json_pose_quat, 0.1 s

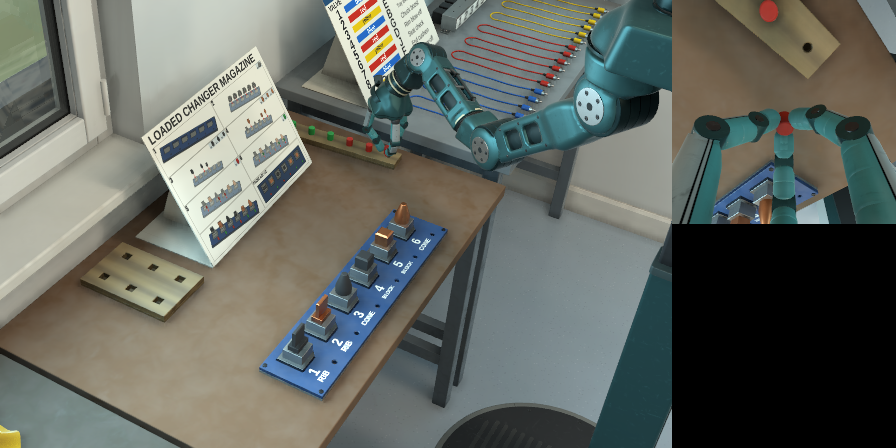R 582 -224 84, -3 1 -100, -96 -28 2, 10, tips 0 -13 151, 12 7 151, -12 7 151. Base. Camera -172 1343 1264, 38 -68 -63, -85 -52 5
{"arm": {"position": [0.582, -0.224, 0.084], "rotation": [0.004, 0.800, -0.600, -0.015], "gripper": 0.010, "thumb": [0.000, -0.013, 0.151], "index": [0.012, 0.007, 0.151], "middle": [-0.012, 0.007, 0.151]}, "base": [0.000, 0.000, 0.000]}

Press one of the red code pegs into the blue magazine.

{"arm": {"position": [0.554, -0.167, 0.096], "rotation": [0.006, 0.830, -0.557, -0.023], "gripper": 0.000, "thumb": [0.000, -0.001, 0.144], "index": [-0.005, -0.003, 0.140], "middle": [0.005, -0.003, 0.141]}}
